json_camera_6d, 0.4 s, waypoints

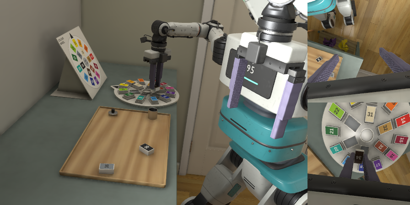R 5 -78 1329, -9 91 41, 70 -23 67, 26. L 214 29 622, -8 91 42, 40 41 -82, 128. Base. Camera 551, 8 -91 -41
{"right": {"position": [0.005, -0.078, 1.329], "rotation": [-0.705, -0.349, 0.617, 0.703, -0.234, 0.671], "gripper": 0.026}, "left": {"position": [0.214, 0.029, 0.622], "rotation": [0.911, -0.099, 0.401, 0.404, 0.413, -0.816], "gripper": 0.128}, "base": [0.000, 0.000, 0.000]}

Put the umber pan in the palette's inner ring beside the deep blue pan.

{"right": {"position": [0.015, -0.069, 1.352], "rotation": [-0.722, -0.339, 0.604, 0.687, -0.250, 0.682], "gripper": 0.022}, "left": {"position": [0.213, 0.029, 0.622], "rotation": [0.911, -0.099, 0.401, 0.404, 0.413, -0.816], "gripper": 0.128}, "base": [0.000, 0.000, 0.000]}
